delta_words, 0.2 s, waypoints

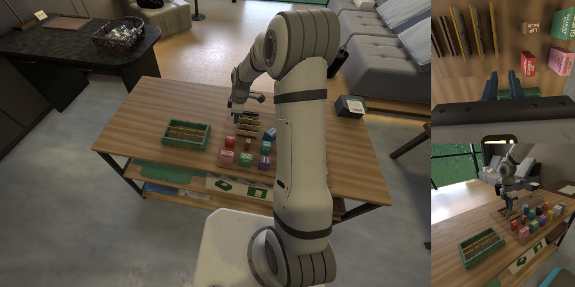R 96 629 577, -1 100 0, -20 0 -98, 18. Base. Camera 770, 0 82 57, 100 0 0

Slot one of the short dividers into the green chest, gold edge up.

R right 48 down 20 away 2 tipaway 0 B500500500
